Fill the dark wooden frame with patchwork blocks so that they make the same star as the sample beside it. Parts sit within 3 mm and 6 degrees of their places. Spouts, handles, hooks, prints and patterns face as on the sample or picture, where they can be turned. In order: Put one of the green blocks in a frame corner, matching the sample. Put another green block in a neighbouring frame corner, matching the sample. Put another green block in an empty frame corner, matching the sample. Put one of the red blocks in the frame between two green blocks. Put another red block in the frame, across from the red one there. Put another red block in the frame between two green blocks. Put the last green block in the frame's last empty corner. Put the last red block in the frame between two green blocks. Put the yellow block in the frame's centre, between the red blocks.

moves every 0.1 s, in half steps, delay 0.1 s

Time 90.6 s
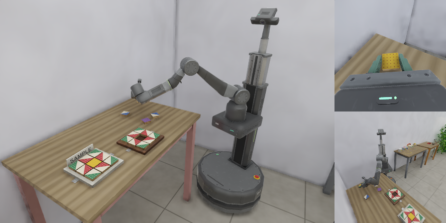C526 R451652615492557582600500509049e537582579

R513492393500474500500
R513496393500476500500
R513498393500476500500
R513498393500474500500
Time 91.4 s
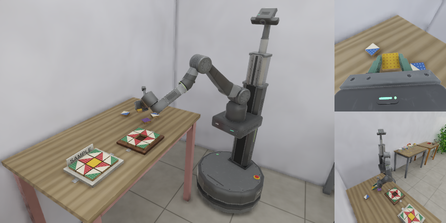C526 R456651568462557573588499547049e551574558

R514498391500474500500
R514498391500476500500
R514500391500476500500
R514498391500474500500
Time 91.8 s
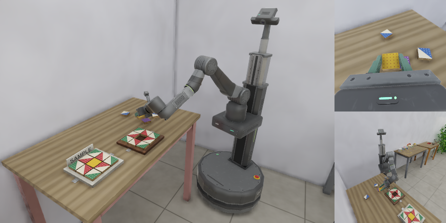C526 R460651541448557563577499564049e558574546

R512498390500474500500
R512500390500474500500
R513502393499474502500
R513506398499476502500
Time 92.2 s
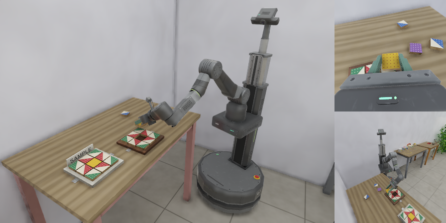C526 R462652520437557553565499576049e562576539

R511510408498478499500
R510518432498482499500
R507520458500486500500
R503518481
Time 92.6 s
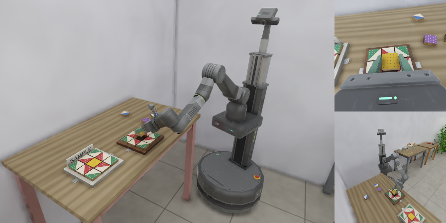C526 R464655502430557543553500585049e566580532

R500514496
hold
R501502503
hold
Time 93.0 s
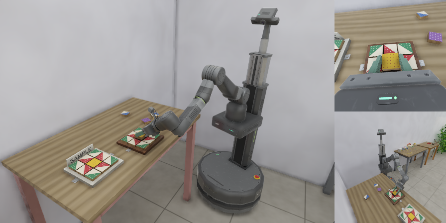C526 R464658500429557542551499586049e565582531

hold
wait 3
R501508503
R501518503498500499500
R501520503
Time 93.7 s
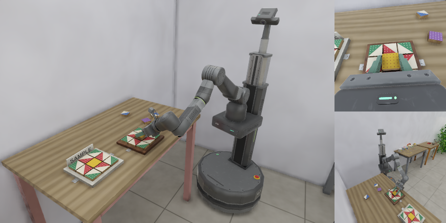C526 R464659501430557542551499586049e565583530

R502512501
R502506501
hold
hold
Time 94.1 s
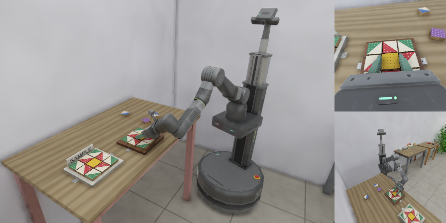C526 R464662501430558542551500586049e564584530

R502500501499500502510
R502498501499500502506
hold
hold
hold
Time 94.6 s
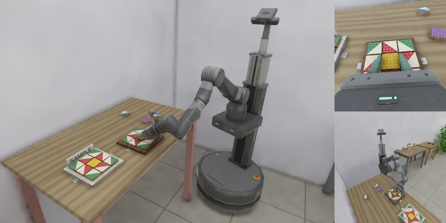C526 R464662501429557541551500586049e564584530

hold
hold
hold
R501482503
R504464502500500500512
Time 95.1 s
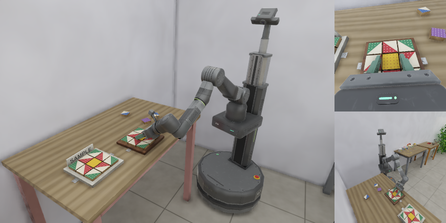C526 R464662501429557542551500586055e564584530

R512444495
R523430487
R536424481
R545426477
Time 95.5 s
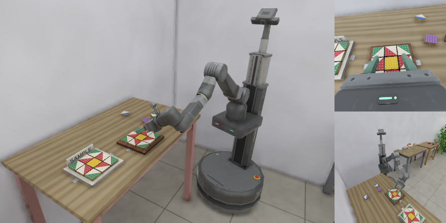C526 R468649499429557541551500586067e568578531

R547432473
R544440474
R537454479
R526466487
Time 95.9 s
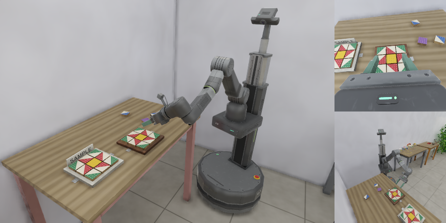C526 R477635493429557541551501586067e576571532

R512482495
hold
R501498503
hold
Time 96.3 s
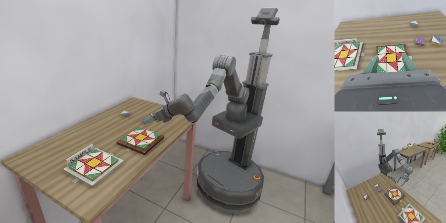C526 R480632492429557542551500586067e578569532

hold
hold
hold
hold
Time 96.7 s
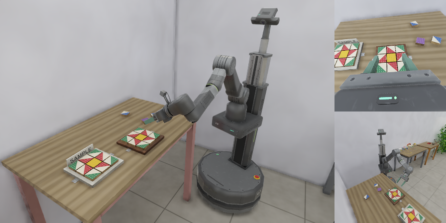C526 R480632492429557542551500586067e578569532

hold
hold
hold
hold
